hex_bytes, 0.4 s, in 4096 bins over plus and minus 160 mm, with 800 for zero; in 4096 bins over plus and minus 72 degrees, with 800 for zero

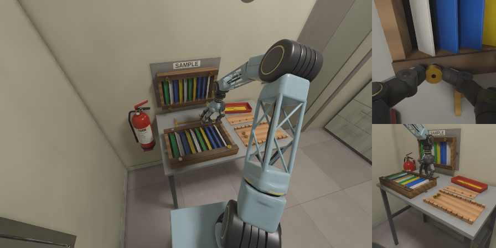R 216 706 768, -1 100 1, -100 -1 -8, 19, tips 0 -23 175, 30 94 176, 0 20 178, -30 94 177. Base. Camera 795, 0 70 71, 100 0 0

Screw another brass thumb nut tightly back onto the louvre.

7FC8007C280B7FA8E8F7E8008008008008008008007E77F4800800800800800800
